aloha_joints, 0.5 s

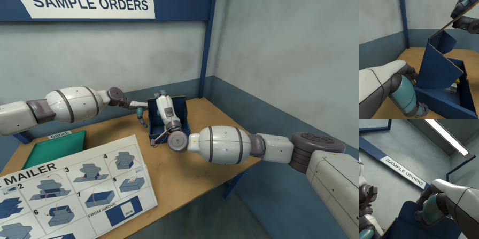R joints 95 29 -93 114 -54 -68 109, 745 138 259, 89 41 -19, 19 4 98, 0, tips 22 47 152, 31 67 154, 6 64 154. L joints 110 52 -97 81 128 -46 -19, 797 216 62, -30 -40 -87, -80 60 0, 69, tips 21 -13 153, 30 -103 155, 5 -102 155. Torso joints 425. Base. Head 3 40. Camera 225 4 567, 76 4 -64, 5 -100 0
[1.917, 0.912, -1.690, 1.414, 2.241, -0.799, -0.334, 0.58, 0.021, -0.013, 0.153, 0.030, -0.103, 0.155, 0.005, -0.102, 0.155, 1.660, 0.508, -1.615, 1.994, -0.946, -1.194, 1.901, 0.00, 0.022, 0.047, 0.152, 0.031, 0.067, 0.154, 0.006, 0.064, 0.154, 0.425, 0.000, 0.000, 0.000, 0.051, 0.698]

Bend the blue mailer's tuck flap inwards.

[1.916, 0.911, -1.688, 1.412, 2.243, -0.802, -0.338, 0.56, 0.021, -0.013, 0.153, 0.030, -0.100, 0.155, 0.006, -0.102, 0.155, 1.611, 0.496, -1.653, 1.941, -1.111, -1.234, 1.973, 0.00, 0.025, 0.076, 0.140, 0.029, 0.050, 0.146, 0.006, 0.053, 0.148, 0.424, 0.000, 0.000, 0.000, 0.051, 0.698]
